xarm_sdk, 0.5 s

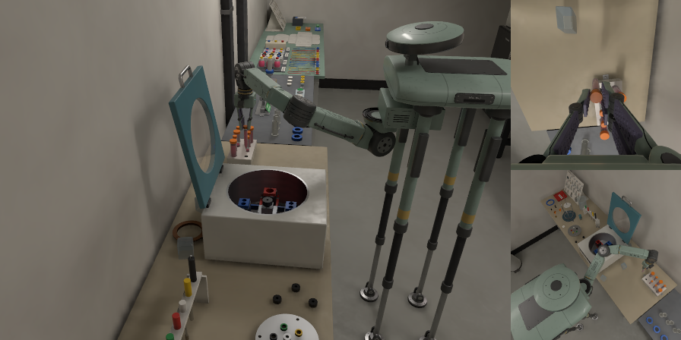R 767 -144 238, 1 0 -100, 99 -11 1, 18. Base. Camera 501 1542 1036, 11 -85 -52, -99 -13 0
arm.set_servo_cartesian([766.7, -144.0, 238.3, 179.6, -0.1, 83.9])
arm.set_gripper_position(129)
base.move(0.0, 0.0, 0.0)

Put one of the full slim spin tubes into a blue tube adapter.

arm.set_servo_cartesian([746.7, -26.5, 282.3, 179.7, 0.0, 72.6])
arm.set_gripper_position(60)
base.move(-0.1, 0.1, 0.0)
